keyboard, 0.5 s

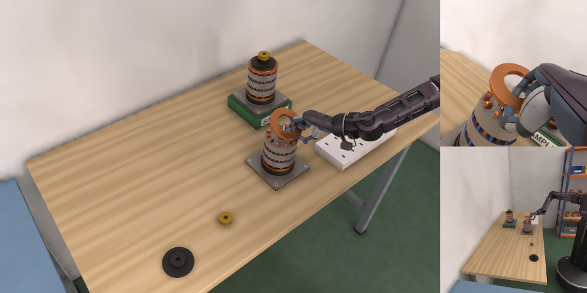R 211 724 748, -58 81 11, -65 -54 53, 9, tips 15 24 91, 15 53 92, 5 38 52, -8 36 47, -18 35 43. Base. Camera 891, 0 72 69, 100 0 0

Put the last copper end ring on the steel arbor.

> d1 f10 w1 e1 x9
